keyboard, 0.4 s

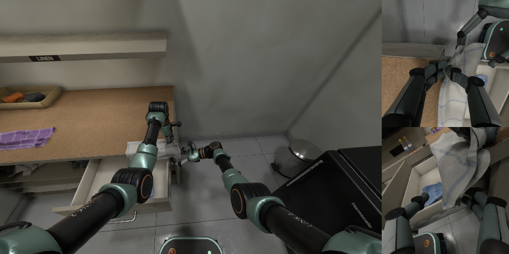R -88 711 403, -93 38 2, 16 35 92, 63, tips 0 -41 145, 12 40 146, -12 40 146. L -115 646 484, 10 99 5, 9 4 -100, 0, tips 0 7 146, 12 -4 147, -12 -6 148. Base. Head 0 48. Camera 1465, 0 74 67, 100 0 0

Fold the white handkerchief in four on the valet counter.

R> a1 r3 s11 q1 j3
